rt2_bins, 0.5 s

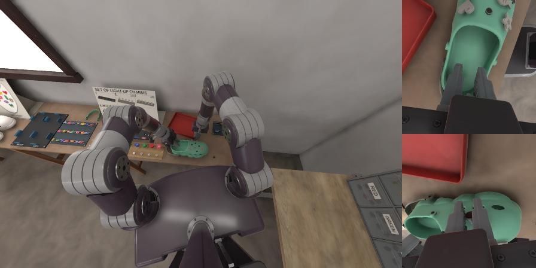R 430 -86 97, 0 24 -97, -29 -93 -23, 14. L 394 52 111, -9 -39 -92, -98 18 2, 20. Base. Head -13 61. Camera 8 -14 886, 47 -11 -87, -23 -97 0

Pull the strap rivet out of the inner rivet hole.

0 100 71 120 84 100 123 254 129 138 133 147 135 187 200 128 128 128 128 128
